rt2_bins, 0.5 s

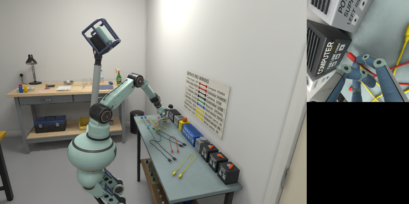R 574 371 48, 51 2 -86, -86 -1 -51, 14, tips 0 28 101, 8 -1 143, -9 -1 143. Base. Camera 4 -1278 795, 24 92 -32, 97 -25 3

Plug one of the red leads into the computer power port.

0 140 132 122 127 127 124 225 128 128 128 128 128 128 128 128 128 128 128 128
